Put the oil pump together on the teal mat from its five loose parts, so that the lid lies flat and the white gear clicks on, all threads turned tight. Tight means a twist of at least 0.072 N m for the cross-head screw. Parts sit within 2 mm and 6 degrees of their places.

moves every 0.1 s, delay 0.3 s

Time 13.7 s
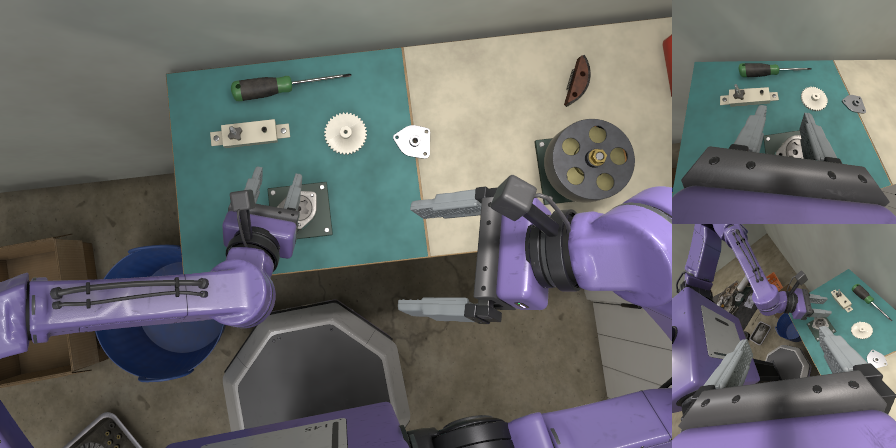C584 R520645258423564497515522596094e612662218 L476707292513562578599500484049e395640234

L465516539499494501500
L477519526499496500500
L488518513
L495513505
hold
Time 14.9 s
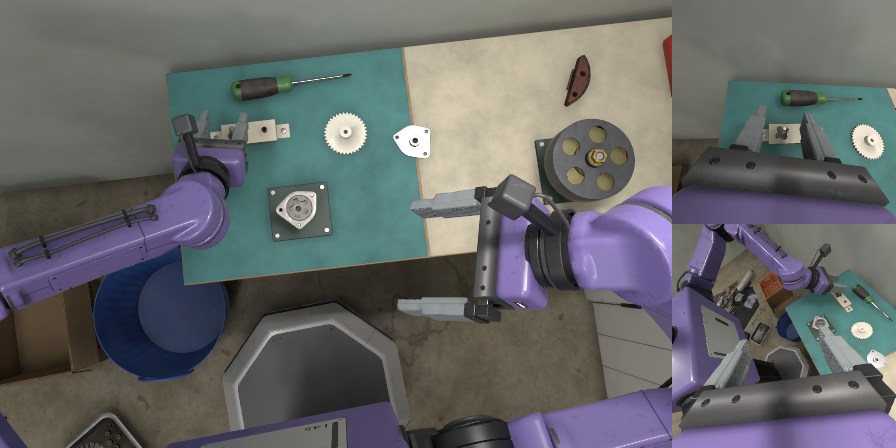C584 R520645258423564497515522596094e612662218 L456714314504564576600500495049e386648233

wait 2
L501504500500500500475
L503508500
L503514500
L503517500500501500500
L502517500
L501513500
L500509499
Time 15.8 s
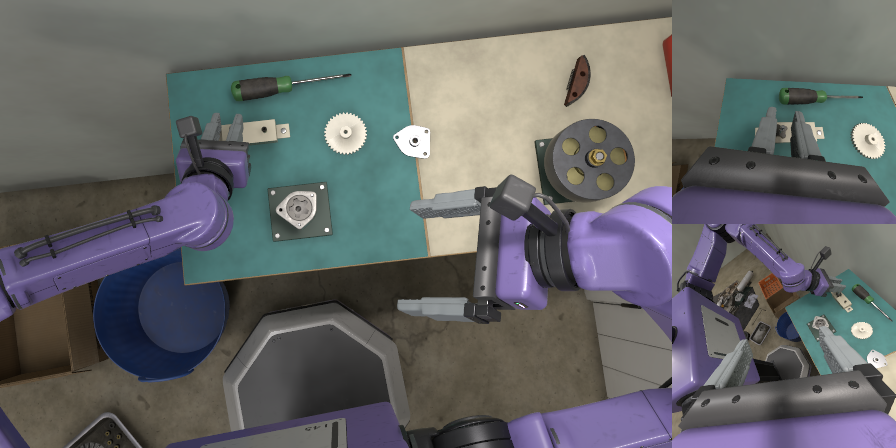C584 R520645258423564497515522596094e612662218 L457716314504564576600500495024e387649234

L500505499
hold
L500501500
L500501500500500500476
hold
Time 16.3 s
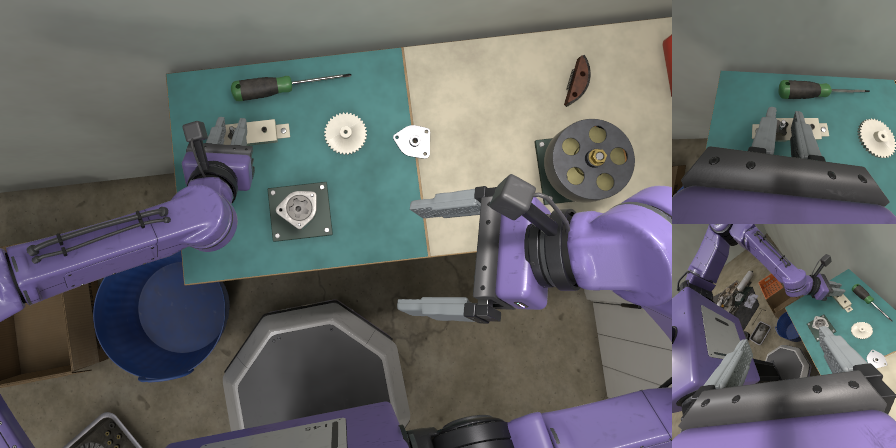C584 R520645258423564497515522596094e612662218 L458721313504564576600500495024e388652235

hold
hold
hold
hold
L500494500
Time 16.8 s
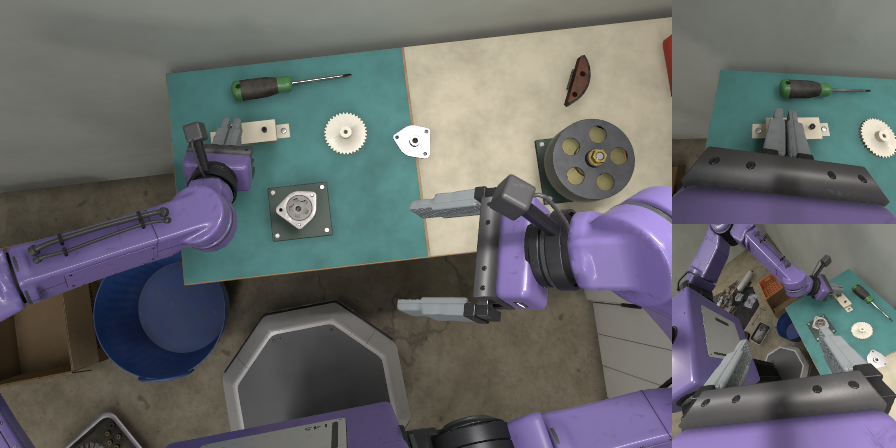C584 R520645258423564497515522596094e612662218 L458721313504564576600500495006e388652235

L501487500500500500500
L502478498
L505473495500502500500
L513470484500507500500
L523468473500513500500
L532470461500519500500e492481487
L539474454500522500500
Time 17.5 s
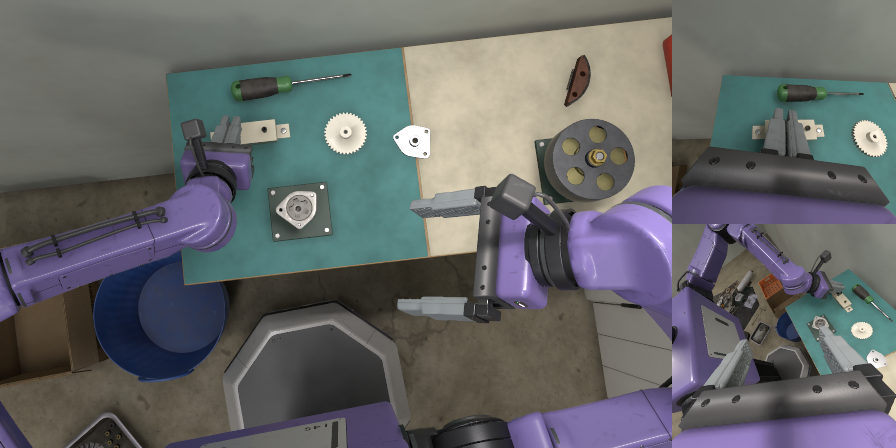C584 R520645258423564497515522596094e612662218 L459716313504564576600500494006e388649234

L542480450500524500500
L544485448500525500500
L542493450500523500500
L537500455500520500500
L527509467500513500500
